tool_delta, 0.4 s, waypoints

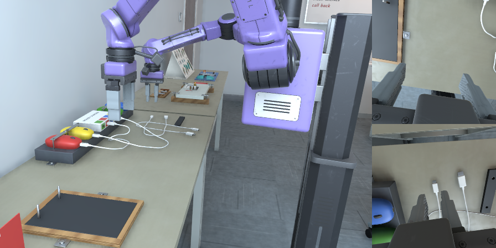R -134 330 1382, 0 100 0, 100 0 -4, 25. L -152 221 790, 0 100 0, 16 0 99, 92. Base. Camera 413, 1 30 95, 100 -4 0

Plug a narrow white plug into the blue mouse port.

R483502547500500499500 L500500500 B500500500
